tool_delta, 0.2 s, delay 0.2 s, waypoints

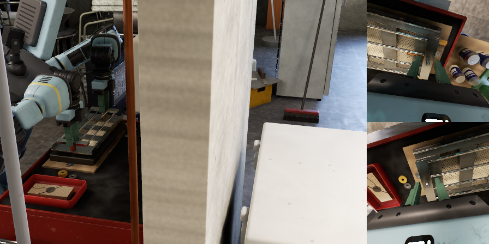R -361 709 1447, 0 100 0, 22 0 98, 36. L -299 708 1736, -1 100 -1, 21 1 98, 36. Base. Camera 798, 1 40 91, 100 -1 0

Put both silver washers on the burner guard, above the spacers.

R496488471499501500500 L487493472500500502500 B500500500
